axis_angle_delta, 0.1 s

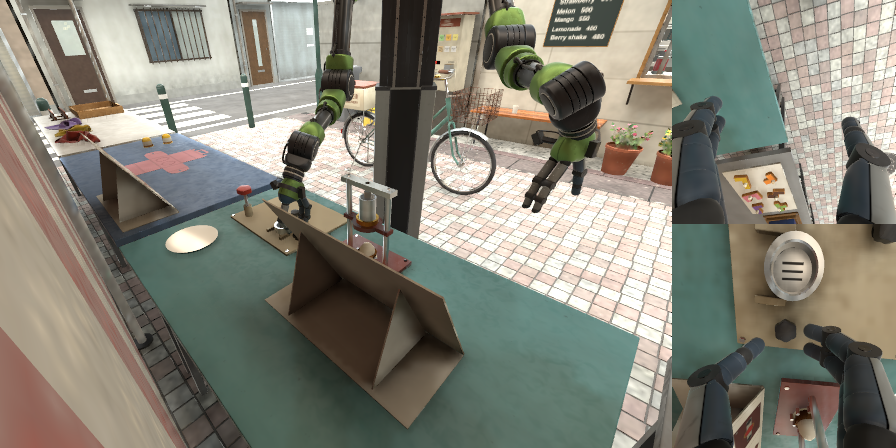R 577 -315 864, 0 0 -100, -92 40 0, 43, tips 0 -30 145, 12 30 147, -12 29 147. L 660 324 1032, 0 0 -100, -58 82 0, 126, tips 0 75 145, 12 -74 147, -12 -74 147. Base. Camera 1359 -35 1358, -84 -17 -52, -17 98 -4

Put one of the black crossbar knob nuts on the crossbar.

right position: 0.0 0.0 -2.3; rotation: -0.48 -0.84 0.24 0.1; thumb: 0.0 0.0 0.0; index: 0.0 0.0 0.0; middle: 0.0 0.0 0.0
left position: 0.0 0.0 0.0
base: 0.0 0.0 0.0
